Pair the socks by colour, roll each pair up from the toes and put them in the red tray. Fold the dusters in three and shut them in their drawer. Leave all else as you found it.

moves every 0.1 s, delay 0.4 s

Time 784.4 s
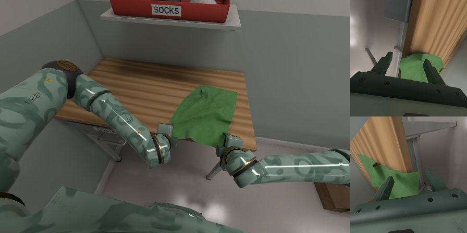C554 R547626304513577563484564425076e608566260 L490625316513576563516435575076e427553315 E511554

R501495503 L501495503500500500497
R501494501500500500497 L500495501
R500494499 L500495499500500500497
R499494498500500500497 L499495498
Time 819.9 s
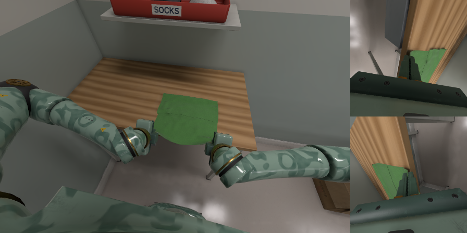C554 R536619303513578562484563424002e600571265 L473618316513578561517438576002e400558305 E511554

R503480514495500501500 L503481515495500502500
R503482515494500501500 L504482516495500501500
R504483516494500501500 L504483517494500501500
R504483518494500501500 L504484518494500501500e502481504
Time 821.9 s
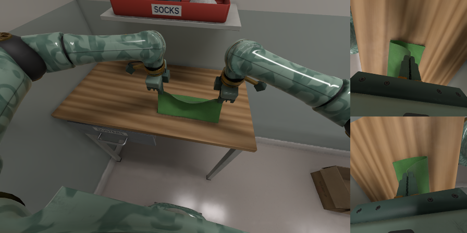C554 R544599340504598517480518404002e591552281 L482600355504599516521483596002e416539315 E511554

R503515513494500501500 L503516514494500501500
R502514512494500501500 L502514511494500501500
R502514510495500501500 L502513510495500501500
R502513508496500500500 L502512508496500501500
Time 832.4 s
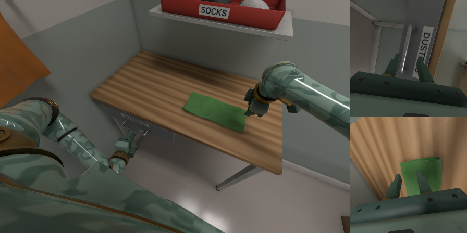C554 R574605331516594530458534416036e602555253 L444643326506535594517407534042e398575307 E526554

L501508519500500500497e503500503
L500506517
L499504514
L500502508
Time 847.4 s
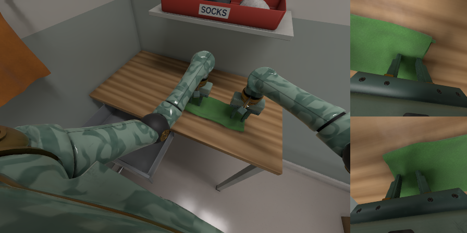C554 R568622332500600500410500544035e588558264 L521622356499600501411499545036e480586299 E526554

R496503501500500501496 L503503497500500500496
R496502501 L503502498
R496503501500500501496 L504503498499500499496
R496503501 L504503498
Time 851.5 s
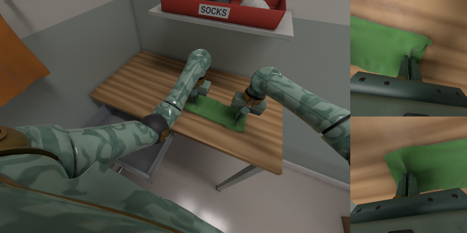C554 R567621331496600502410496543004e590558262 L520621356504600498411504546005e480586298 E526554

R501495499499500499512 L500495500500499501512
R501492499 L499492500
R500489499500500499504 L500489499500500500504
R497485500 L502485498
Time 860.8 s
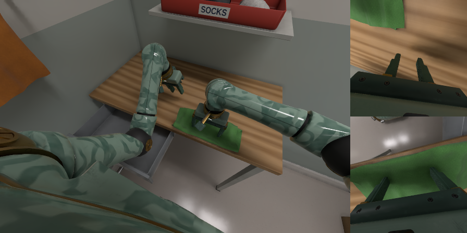C554 R529622315500600501411500545100e581559266 L500610363537591518417524551040e466598293 E526554

hold
hold
hold
hold
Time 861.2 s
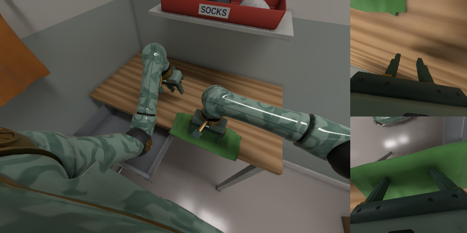C554 R527622310500600501411500545100e582559266 L500610363537591518417524551040e466598293 E526554

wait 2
R501496497499500500497
R502491497499500500496
R503485498
R504483498500499500497
R505485498500494500500
R506490497499489500497
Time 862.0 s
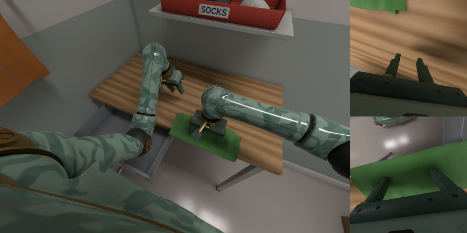C554 R527621309500600500411500545096e583558266 L500610363537591518417524551040e466598293 E526554

R507492496499485500500
R509492495500483500496
R509492494500482500500
R510493494500482500496
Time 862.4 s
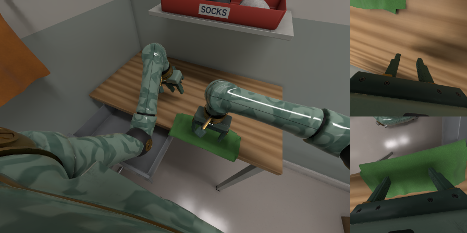C554 R529615308500600500408500540090e586555265 L500610363537591518417524551040e466598293 E526554

R510495494500482500500
R510496494499481500497
R508496494499481500500e507504494
R508496494500482499496e507505494
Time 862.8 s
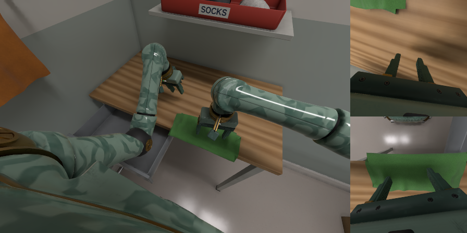C554 R532612306499600500401499516082e590554263 L500610363537591518417524551040e465598293 E526554

R508497494500482500500
R507498494500482499497
R507498496503484496500
R507498497506485493500
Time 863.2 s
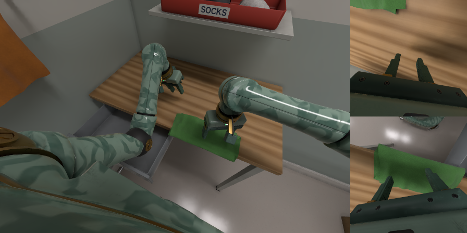C554 R536610304499600499401499488075e593555260 L500610363537591518417524551040e466598293 E526554

R507497497508486492500
R507497497508486491495
R506497498508486491500
R505498498508486491500
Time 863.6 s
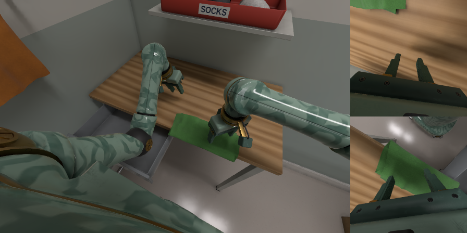C554 R539609302503600503407504464072e596555259 L500609363537591518417524551040e466598293 E526554

R505497498509487491500
R505497497509487491495e502503496
R505497497508487491500e502504496
R504498497508486491500
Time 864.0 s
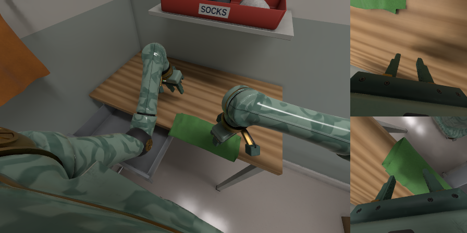C554 R542608301514598516418521447067e597554258 L500609363537591518417524551040e466598293 E526554

R503498497508486491500
R502497498508487491496
R501498498508488492500
R501498498507489493500
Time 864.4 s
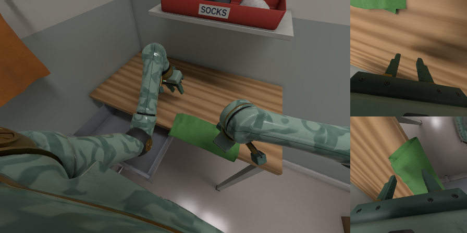C554 R544607300522592531434538436062e598556256 L500610363537591518417524551040e466598293 E526554

R501498498505491494500
R500498499504493495500
R499499499504495496500
R500499499503496497497
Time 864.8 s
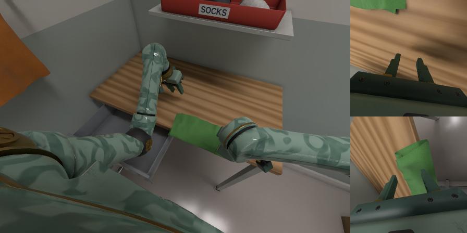C554 R545607299526585546452553430058e600557254 L500610363537591518417524551040e466598293 E526554

hold
hold
R500500499500500500500
hold
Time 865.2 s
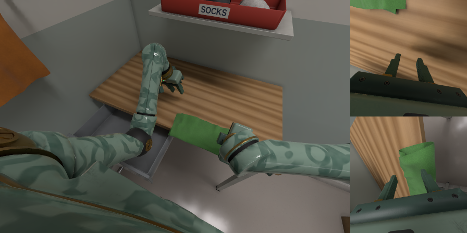C554 R545606299527580554463560429058e600558254 L500610363537591518417524551040e466598293 E526554

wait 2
L500499500
L502495501502501500500
L506486503505503501500e496498505
L510477505509505502500e494496509
L514469505513508503500e493494513
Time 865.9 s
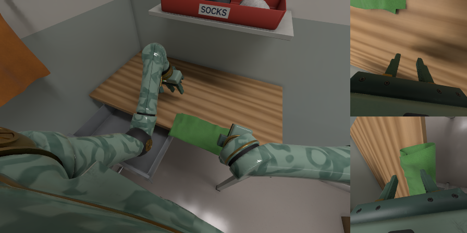C554 R546606299527579554465561429055e600558253 L500610363537591518417524551040e466598293 E526554

L518462504516510504500e492492515
L522458500518512506500e490490519
L526456495520514507500e488487521
L528458488521517508500e487486522
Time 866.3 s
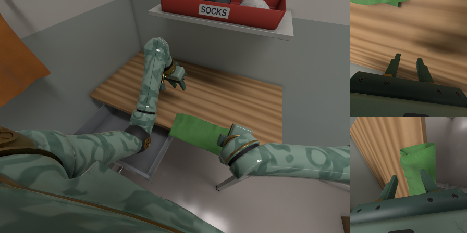C554 R546606299527579554465561429055e600558253 L504601365536589527421515559040e464596297 E526554

L529463481521519509500e485484522
L528472475521520511500e483483522
L525482469520521512500e481481522
L520494464518521514500e479480522
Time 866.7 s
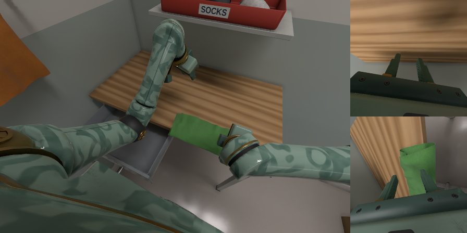C554 R546606299527579554465561429055e600558253 L515583363535582545434488574040e459591305 E526554

L513506463515521516500e478479520
L505517464512520517500e477479518
L496526465509519518500e476479516
L488532467507517518500e476480514
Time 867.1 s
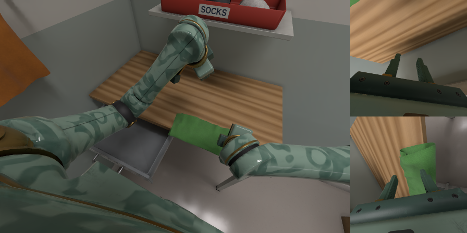C554 R546606299527579554465561429055e600558253 L525575351536573558463454581040e452583314 E526554

L481535471505515518500e477481512
L476535475502513517500e478482510
L473533478500511516500e480484508
L472529482499509514500e482486506
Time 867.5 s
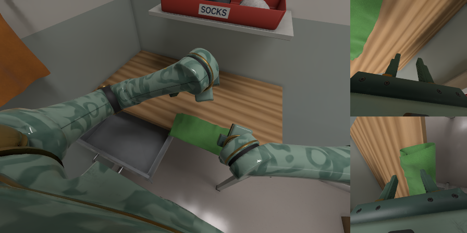C554 R546606299527579554465561429055e600558253 L524585337533573560499436577040e443575321 E526554

L474524486499507512500e485488504
L478518489499504510500e489490503
L484512492499503507500e493493502
L491507495e496497501
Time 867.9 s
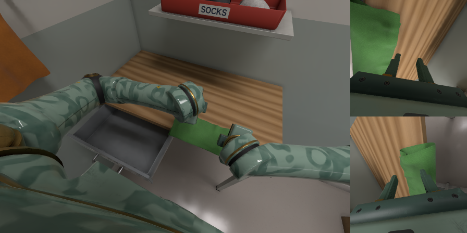C554 R546606299527579554465561429055e600558253 L513599327526578558526437573040e434568325 E526554

hold
hold
R499500499500500500503 L499499499499500501506
R497501495 L498500492500499501500
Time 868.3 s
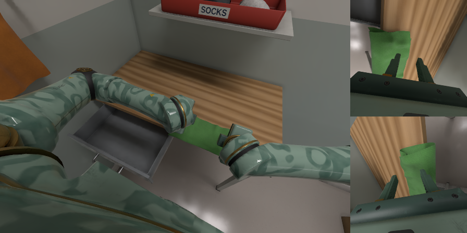C554 R546606299527579554465561429055e600558253 L506605324520580556536441572040e431565326 E526554

R495504490499500501506 L496502485501499502511
R493509487498500501500 L494506479501498503500
R493513486498500501508 L493509477501498503510
R494517488 L493516479500498502500
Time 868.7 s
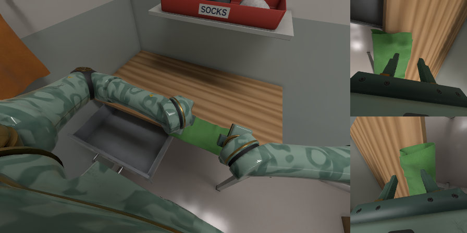C554 R545606298527579554464561429058e600558254 L506605323519581556536441572046e431565326 E526554

R496520492499500501510 L493522484499499501512
R498522497 L495526491498501500500
R500521501500499500505 L498526497498502498507
R502518504501499499500 L502523502499502496500
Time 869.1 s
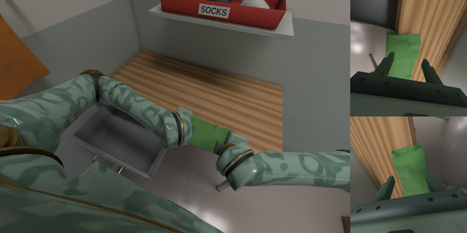C554 R542612293526581552464559428071e598562253 L503609314515580557536441572067e436568325 E526554

R502514504 L503517505500502496500
R502507502501500500500 L501509504500502498500
L500502501
hold
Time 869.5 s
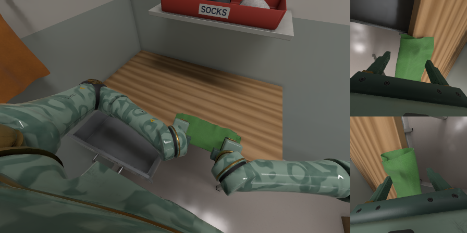C554 R542621293526581552464558427086e598567251 L502620313518581555536442573086e432574321 E526554

hold
R501501505502500499497 L502502505501502496497
R503503509505501497500 L504504509503504492500
R504503511506501497497 L505503510505504493497
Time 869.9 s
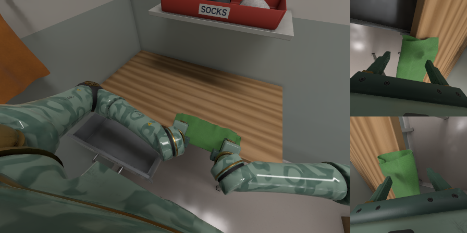C554 R543623294526581553464559428086e598568250 L503622314520581555536442573086e430574321 E526554

R505501510506500497500 L505501509506502495500
R505499508506500498497 L505500508506500497497
R503499506505500498500 L503500507505500498500
R501497504503500499496 L501497504503500498496
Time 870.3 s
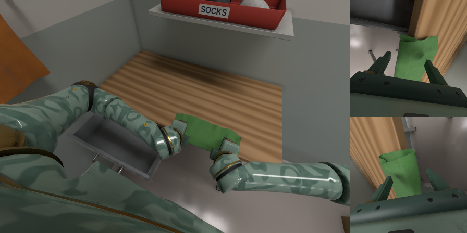C554 R544624297529577557465564431080e597569250 L504624317528577557535436569080e426573321 E526554

R500494500 L500494501501500499500
R499492497500500500496 L499492497500500500496
R499492496 L498492495
R498492496500500500496 L497493495500500500496
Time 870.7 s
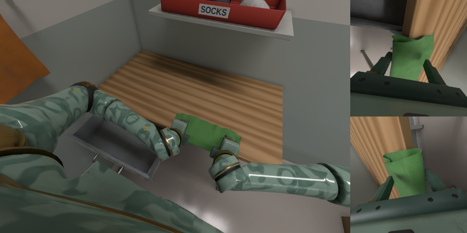C554 R546623299531572562467569436073e597570250 L505623320531572562532431564073e426574320 E526554

R498493495 L498494495
R497496495500500500496 L498495495500500500496
R498498496 L498497496
R498500496500500500496 L498500496500500500496
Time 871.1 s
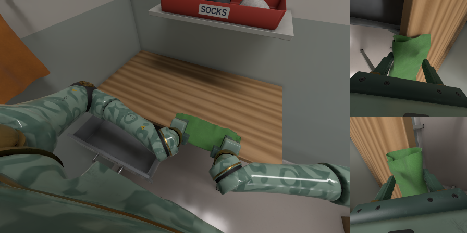C554 R545620298531572562468569435065e597569250 L505620318531572562532431564065e426574320 E526554

R498502495 L498502496
R497504495500500500496 L498503495500500500496
R497504495 L498504495
R498503496500500500496 L498503496500500500496
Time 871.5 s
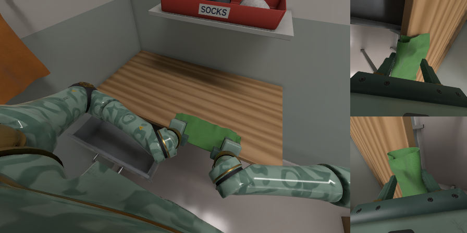C554 R544619297531572562467569435057e597570250 L504619316531572562532431564057e425575320 E526554

L499502497
R500501499500500500496 L499501498500500500496
R500500499
R500500499500500499496 L500500500500500500496
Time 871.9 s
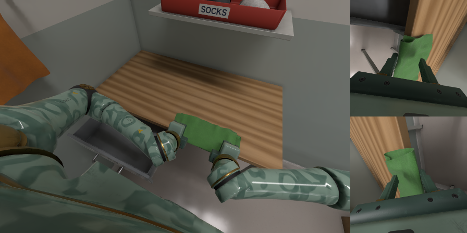C554 R543621295531572562467569435049e596572249 L503621315531572562532431564049e425576319 E526554

hold
R499500500500500500496 L500500500500500500496
hold
R500499500500500500496 L500499500500500500496
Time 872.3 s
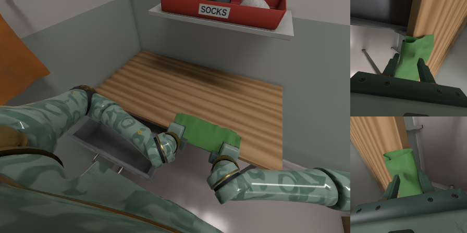C554 R543621294531572562468569435041e596572249 L503621314531572562532431564041e425576319 E526554

hold
R500499499500500500496 L500499499500500500496
hold
R500500500500500500496 L500500500500500500496
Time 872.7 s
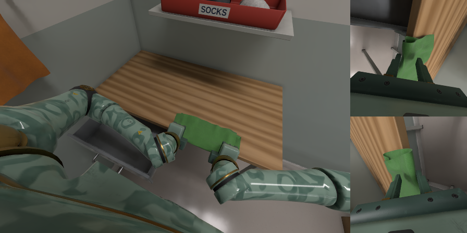C554 R543621294531572562468569435033e596572249 L503621314531572562532431564033e425576319 E526554

R500500500 L500500500
R500500500500500500496 L499500500500500500496
hold
R500499499501500500496 L500499499500500500496
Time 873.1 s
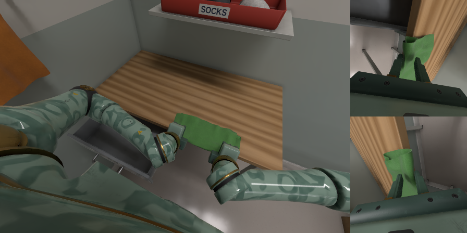C554 R543621294531572562468569435025e596572249 L503621314531572562532431564025e425576319 E526554

hold
R500500500500500500496 L500500500500500500496
L500500500
R499499500500500500496 L500500500500500500496
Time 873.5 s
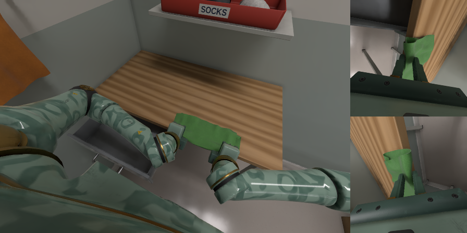C554 R543621294531572562468569436017e596572249 L503621314531572562532431564017e425576319 E526554

hold
R500500499500500500497 L500499500500500500497
hold
L499500499500500500497
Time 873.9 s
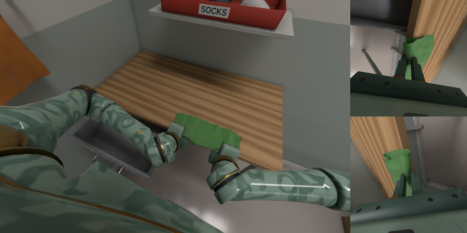C554 R543621294531572562468569436008e596572249 L503621314531572562532431565009e425576319 E526554

Le502498501
R500500500500500500497 L499502499
hold
hold
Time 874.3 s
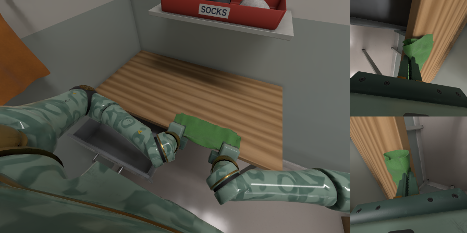C554 R543621294531572562468570436003e596573249 L503621315532572562532430564003e425576319 E526554

R500500500500500500505 L499502499499499501505
hold
hold
hold
hold
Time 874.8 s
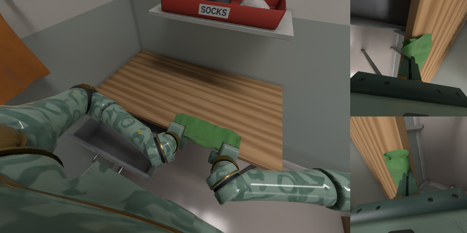C554 R543621295531572562468570436003e596573249 L503621315532571562532430564003e425576319 E526554

hold
R500500499499500500490e500503497 L500502500499500500490
R499500500e499518485
Re497533474
R500499500e494539468 L499502499
R500499500501500500500e490537467
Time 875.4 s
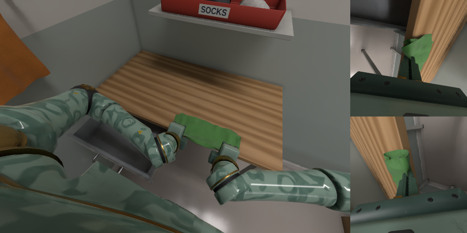C554 R543621294531572562468569436003e596573249 L503621315531572562532430564003e426576319 E526554

Re487534467
R500499500e484532468
R500499500501501500500e480530469
Re478527470
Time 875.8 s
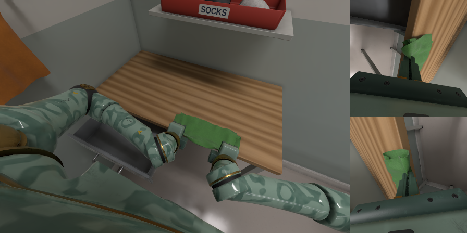C554 R543621294531573561468569435003e593587237 L503621315531572562532430564003e425576319 E526554

R500499500e476524472
Re474522473
R500499500e472520473
Re470517474
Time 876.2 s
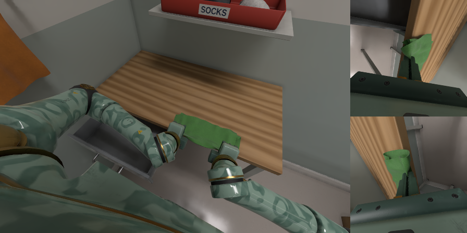C554 R543621295531572562468569435003e585600224 L503621315531572562532430564003e425576319 E526554

R500499500e468515475
R500499500e466513476
R500498499e471509482 L499501498
R499496497 L498499496
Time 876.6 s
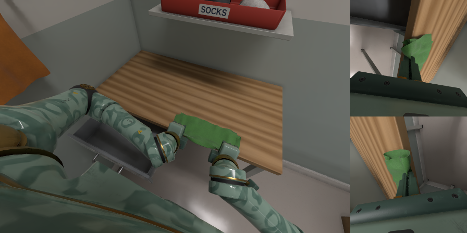C554 R543621294531572562468569435003e573608214 L503621315531572562532430564003e425576319 E526554

R498496494 L497499493
R496497492 L496499492
R496499493 L496500492
R497501495 L497501494
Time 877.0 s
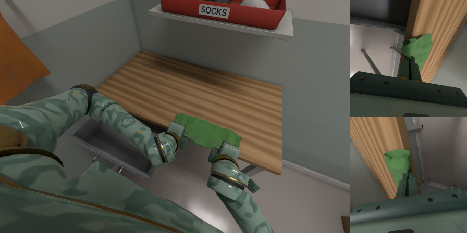C554 R543621294531572562468569435003e562612206 L503620314531572562532430565003e425576319 E526554

R499501497500501500519 L498501497500500500519
R500499498 L499499499
hold
hold
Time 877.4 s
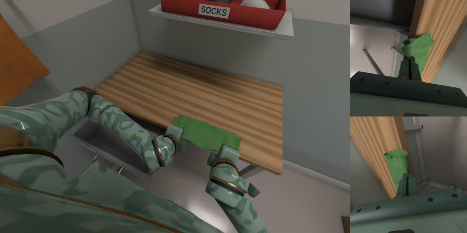C554 R542620291531572562468569435003e561612204 L501620311531572562532431565003e425578318 E526554

Re497501498
Re490502494
R499499500500500500522e484502491 L500499500501500500522
Re485502491 L500498500
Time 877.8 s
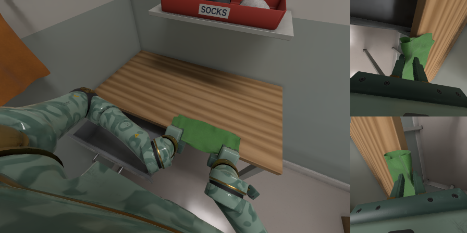C554 R541620291532572562468569436022e560612204 L501620311531572562532431565022e425578318 E526554

R500497500500500500525e488501494 L500497499500500500528
R501496500e492501497 L500496499
R501494500 L500495500
R500496499 L500496500
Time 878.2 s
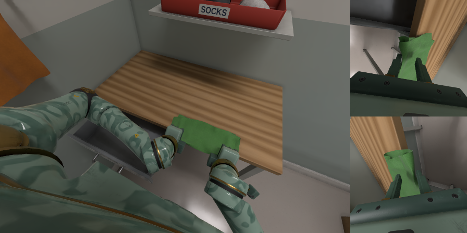C554 R541620291532572562468569436044e555613201 L501620311531572562532430564044e425578318 E526554

hold
hold
R500499500
hold
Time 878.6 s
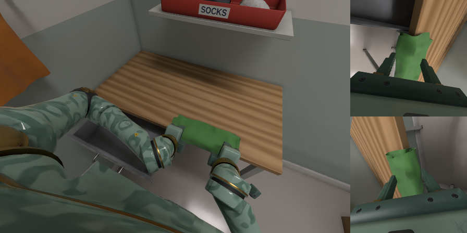C554 R541618291531572562468569435061e552613201 L501618311531572562532431565062e425578318 E526554

hold
hold
hold
hold
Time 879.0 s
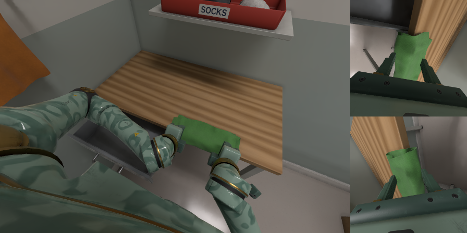C554 R541618291531572562468569435061e552613201 L501618311531572562532431565062e425578318 E526554

hold
hold
hold
B498500500
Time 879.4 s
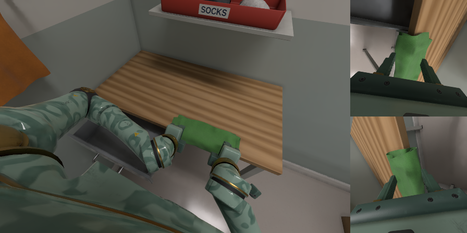C554 R541618291531572562468569435061e552613201 L501618311531572562532431565062e425578318 E526554

B489500500
B475500501
B461500502
B452500502
B451500502
